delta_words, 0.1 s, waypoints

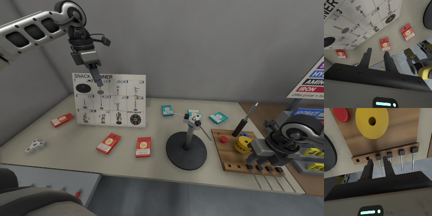R 361 430 187, 0 100 3, 100 0 -10, 29. L -266 204 415, 0 100 0, 64 0 -76, 36. Base. Head 20 40. Camera 506, 0 64 77, 100 0 0

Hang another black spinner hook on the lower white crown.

R right 0 cw 1 L right 0 B500500500 E497500
